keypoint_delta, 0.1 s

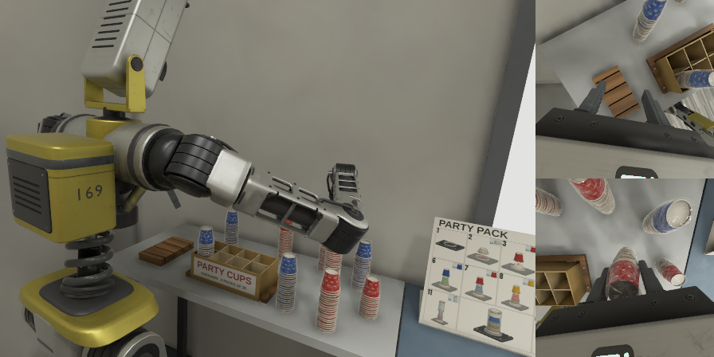R 229 383 917, 2 99 12, 97 1 -25, 48. L -301 357 1117, 38 91 16, 40 0 -92, 63. Base. Camera 555, 2 22 98, 100 -7 0

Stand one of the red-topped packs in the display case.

R470464509500500493493500507 L500500500 B500500500
